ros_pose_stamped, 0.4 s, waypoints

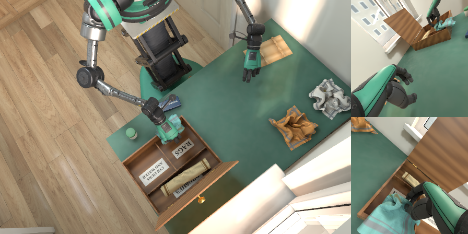R 552 -263 897, 1 0 -100, 100 4 1, 1, tips 17 42 122, 23 58 124, 6 57 124, -10 43 56, -22 42 51. L 527 191 903, 19 -18 -97, -69 68 -26, 30, tips 15 -24 124, 23 -69 125, 6 -69 125, -10 -40 66, -22 -40 59. Base. Camera 953 -352 2203, -34 11 -93, 58 80 -12
right_pose: {position: {x: 0.5516, y: -0.2634, z: 0.8966}, orientation: {x: 0.694, y: 0.720, z: 0.002, w: 0.004}}
right_gripper: {position: 0.0006}
right_thumb: {thumb_x: 0.0168, thumb_y: 0.0419, thumb_z: 0.1221}
right_index: {index_x: 0.0234, index_y: 0.0582, index_z: 0.1242}
right_middle: {middle_x: 0.0058, middle_y: 0.0566, middle_z: 0.1240}
right_ring: {ring_x: -0.0102, ring_y: 0.0431, ring_z: 0.0558}
right_little: {little_x: -0.0219, little_y: 0.0419, little_z: 0.0507}
left_pose: {position: {x: 0.5267, y: 0.1913, z: 0.9028}, orientation: {x: -0.382, y: 0.915, z: -0.119, w: 0.053}}
left_gripper: {position: 0.0300}
left_thumb: {thumb_x: 0.0154, thumb_y: -0.0243, thumb_z: 0.1243}
left_index: {index_x: 0.0234, index_y: -0.0691, index_z: 0.1251}
left_middle: {middle_x: 0.0061, middle_y: -0.0694, middle_z: 0.1254}
left_ring: {ring_x: -0.0097, ring_y: -0.0399, ring_z: 0.0656}
left_little: {little_x: -0.0217, little_y: -0.0396, little_z: 0.0590}
base: {forward: 0.0000, left: 0.0000, turn_left: 0.000}

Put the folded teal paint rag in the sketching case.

right_pose: {position: {x: 0.5559, y: -0.2634, z: 0.8853}, orientation: {x: 0.694, y: 0.720, z: 0.002, w: 0.004}}
right_gripper: {position: 0.0002}
right_thumb: {thumb_x: 0.0169, thumb_y: 0.0514, thumb_z: 0.1184}
right_index: {index_x: 0.0225, index_y: 0.0523, index_z: 0.1222}
right_middle: {middle_x: 0.0060, middle_y: 0.0526, middle_z: 0.1218}
right_ring: {ring_x: -0.0103, ring_y: 0.0433, ring_z: 0.0557}
right_little: {little_x: -0.0215, little_y: 0.0419, little_z: 0.0506}
left_pose: {position: {x: 0.5269, y: 0.1914, z: 0.9027}, orientation: {x: -0.382, y: 0.915, z: -0.119, w: 0.053}}
left_gripper: {position: 0.0303}
left_thumb: {thumb_x: 0.0150, thumb_y: -0.0246, thumb_z: 0.1243}
left_index: {index_x: 0.0234, index_y: -0.0685, index_z: 0.1251}
left_middle: {middle_x: 0.0061, middle_y: -0.0692, middle_z: 0.1254}
left_ring: {ring_x: -0.0097, ring_y: -0.0399, ring_z: 0.0657}
left_little: {little_x: -0.0213, little_y: -0.0396, little_z: 0.0585}
base: {forward: 0.0000, left: -0.0001, turn_left: 0.000}
